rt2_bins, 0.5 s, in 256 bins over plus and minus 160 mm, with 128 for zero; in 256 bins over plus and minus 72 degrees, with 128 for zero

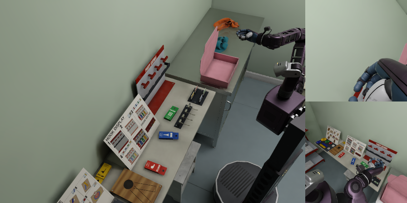R 419 -28 675, 62 78 -8, 77 -63 -12, 3, tips 15 28 91, 15 51 92, 5 37 63, -8 34 55, -17 33 50. Base. Camera -260 1068 1527, 54 -38 -75, -63 -77 -6

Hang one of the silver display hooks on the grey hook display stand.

0 129 128 128 128 128 128 246 128 128 128 128 128 128 128 128 128 128 128 128 128 128 128 162 130 151
